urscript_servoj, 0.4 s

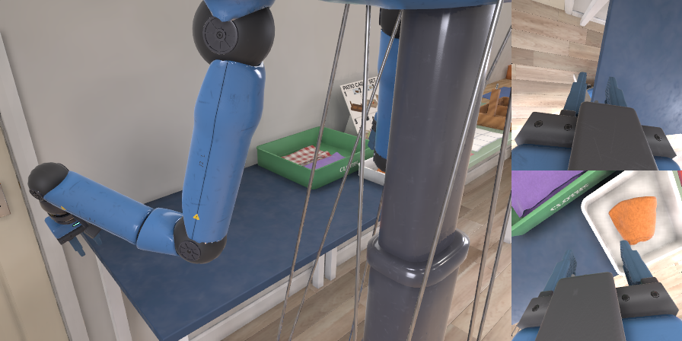R joints 58 10 107 11 -104 -35, 353 -579 983, 29 -10 -95, -33 -94 0, 70. L joints 35 8 103 22 -103 -26, 473 395 952, 31 -23 -92, 1 -97 24, 32. Torso joints 766. Base. Camera -395 552 1477, 72 -56 -41, -62 -78 -4
servoj([1.0206, 0.1812, 1.8744, 0.2004, -1.8088, -0.6097]) # right
rq_move(66) # right
servoj([0.6175, 0.1431, 1.8010, 0.3852, -1.7981, -0.4516]) # left
rq_move(169) # left
set_torso([0.766])
set_base([0.000, 0.000, 0.0000])

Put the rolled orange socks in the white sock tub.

halt
